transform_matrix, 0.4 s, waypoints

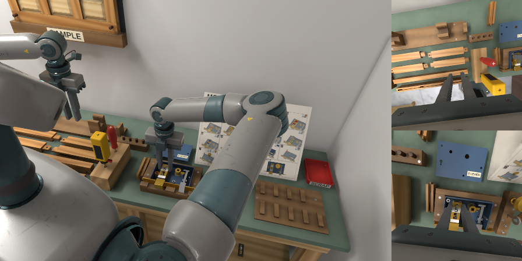R 521 59 62, -1 0 -100, 27 -96 0, 27. L 425 385 231, -1 0 -100, 28 -96 0, 24. Base. Camera -41 -332 805, 69 34 -64, 47 -88 5
right matrix: 0.962 0.273 -0.011 0.521 0.273 -0.962 -0.003 0.059 -0.011 0.000 -1.000 0.062; gripper: 0.027
left matrix: 0.960 0.280 -0.007 0.425 0.280 -0.960 -0.003 0.385 -0.008 0.001 -1.000 0.231; gripper: 0.024
base: 0.000 0.000 0.000

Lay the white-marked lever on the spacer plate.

right matrix: 0.962 0.274 -0.011 0.521 0.274 -0.962 -0.004 0.059 -0.012 0.000 -1.000 0.061; gripper: 0.042
left matrix: 0.960 0.280 -0.008 0.426 0.280 -0.960 -0.003 0.386 -0.008 0.001 -1.000 0.231
base: 0.000 0.000 0.001
